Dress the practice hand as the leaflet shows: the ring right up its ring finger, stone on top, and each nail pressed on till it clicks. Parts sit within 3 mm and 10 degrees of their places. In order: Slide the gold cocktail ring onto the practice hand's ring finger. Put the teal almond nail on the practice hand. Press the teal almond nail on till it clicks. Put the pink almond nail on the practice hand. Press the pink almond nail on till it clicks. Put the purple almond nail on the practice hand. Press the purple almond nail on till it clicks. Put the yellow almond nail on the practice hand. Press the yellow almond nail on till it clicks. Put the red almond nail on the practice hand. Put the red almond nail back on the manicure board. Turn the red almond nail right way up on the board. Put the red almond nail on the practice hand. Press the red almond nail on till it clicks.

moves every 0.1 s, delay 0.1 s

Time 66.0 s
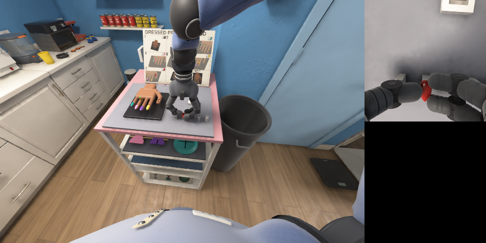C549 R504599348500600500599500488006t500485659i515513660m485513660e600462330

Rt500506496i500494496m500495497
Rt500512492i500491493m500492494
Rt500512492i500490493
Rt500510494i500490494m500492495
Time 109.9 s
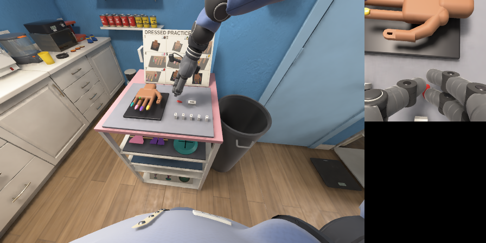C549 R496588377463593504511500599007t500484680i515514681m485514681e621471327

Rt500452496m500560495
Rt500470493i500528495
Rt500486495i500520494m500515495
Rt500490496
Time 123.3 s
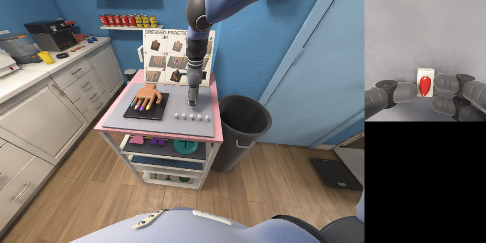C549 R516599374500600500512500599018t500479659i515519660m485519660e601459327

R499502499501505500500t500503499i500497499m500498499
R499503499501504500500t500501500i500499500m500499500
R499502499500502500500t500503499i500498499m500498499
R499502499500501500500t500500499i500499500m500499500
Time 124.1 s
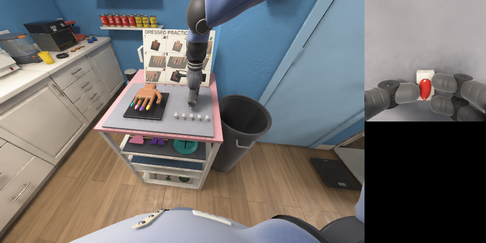C549 R516602374500600500518500598012t500482658i515516660m485517660e601461328

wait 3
R499500500
hold
R499500499m500501500
hold
hold
Rt500505500i500495500m500496500
hold
Rm500495500
Rt500499500i500499500m500499500
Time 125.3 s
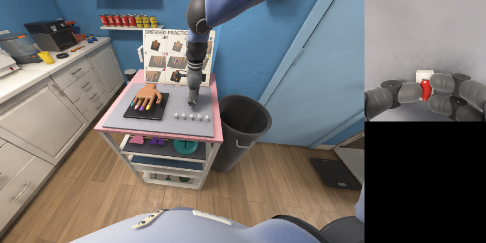C549 R516602375500600500518500598008t500484659i515515660m485515660e601461329

Rt500504497i500496498m500497498
Rt500509494i500491495m500494496
Rt500513492i500489494m500491495
Rm500492495
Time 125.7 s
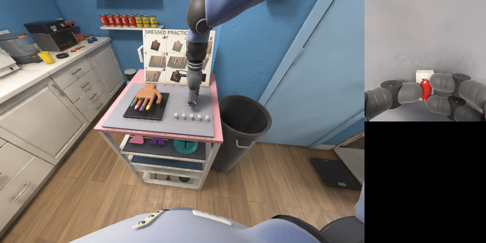C549 R516602375500600500518500598006t500485658i515515660m485513659e601461329

Rt500514492i500488494m500491496
hold
Ri500487494
Rm500491495
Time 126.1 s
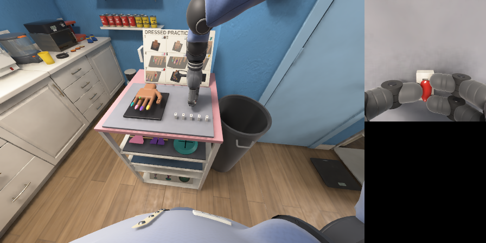C549 R516602374500600500518500598006t500485659i515515660m485513660e601461329

hold
R499497499500501500500e500498499
R499490499500503500500
R497482498501508500500
R496477497503513501500
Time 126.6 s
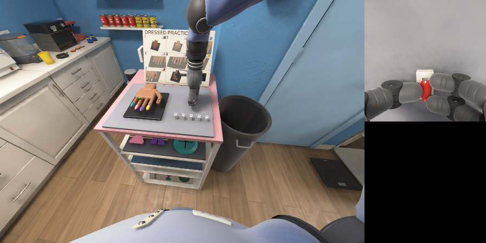C549 R516601374500600500519500598006t500485659i515514660m485512660e601460327

R495476496504516503500
R494477496506517504500
R493480496507517505500
R491483495508516506500e514497489
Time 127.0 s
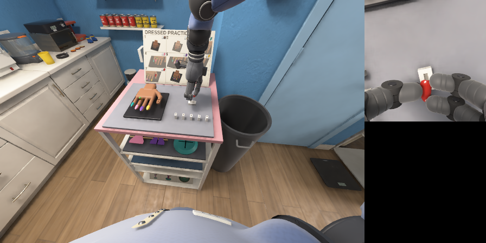C549 R514591374496600507541495591006t500485659i515514660m485512660e606457322

R489486495508515506500e511497490
R487489493508515507500e509499493
R484492492507515508500
R482495492507515508500
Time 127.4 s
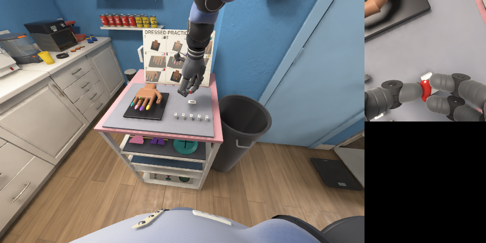C549 R510585372491598520562490577006t500485659i515514660m485512660e610455318

R480498491506515508500
R477498490505515508500
R477499490502516506500e483497505
R476499491497517504500t500514490m500493496e477496507
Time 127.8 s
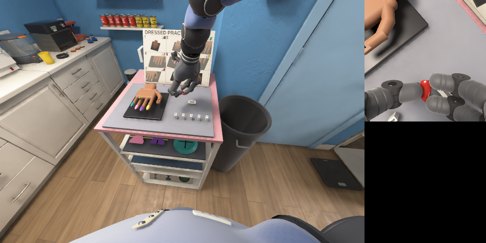C549 R502584369485594531580492560006t500485659i515514660m485512659e608454319

R476499492493516503500e475498510
R477499492491516502500
R477499492491516500500
R477499492490515499500
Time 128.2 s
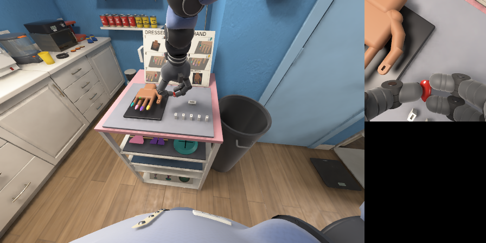C549 R492584366488596527592500538006t500485659i515514660m485512659e597453322

R477499492491515499500
R478500493491516499500
R479502493492517498500
R479505493493517498500e470506512
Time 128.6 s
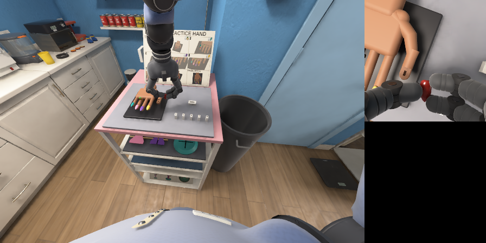C549 R484584362494598517598503518006t500485659i515514660m485512659e585454327

R480508493494515498500t500511494i500490496m500491496
R484508494496513499500t500508496i500492497m500493497
R490506496499509500500t500506497i500494498m500495498
R495502497500504500500t500504497i500496498m500497498
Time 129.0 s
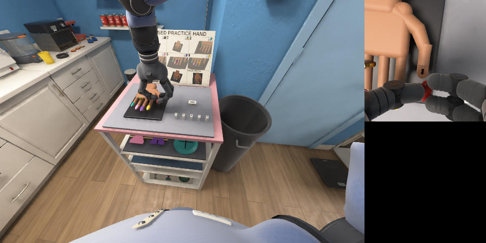C549 R476587360500600508600500494001t500488658i515512660m485511659e574456332

Rt500502499i500498499m500499499
R499499499500500500500
hold
R499499499
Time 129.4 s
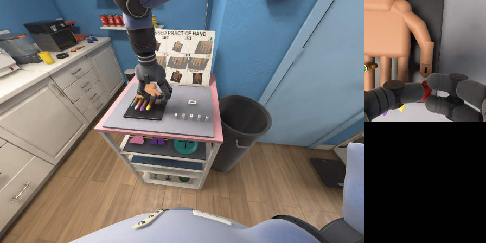C549 R474588359500600507599500488001t500487658i515511660m485511660e572457333

R499499499501499500500
R499500502504495499500
R498501504506491497500
R498501505508489496500
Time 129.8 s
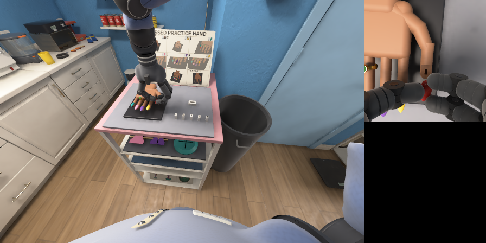C549 R474588360501600509600500491001t500487658i515511660m485511660e572456332

R499501505508489497500
R499501504506492498500
R500502503503496499500
R499503502502498500500
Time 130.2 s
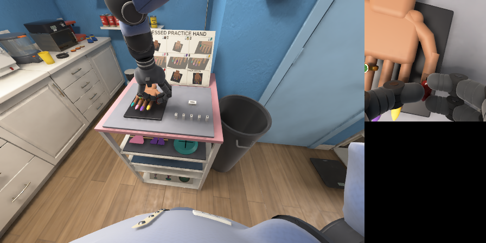C549 R474589362503598520600496506001t500487658i515511660m485511660e567453330

R499503501
hold
R499500499
hold
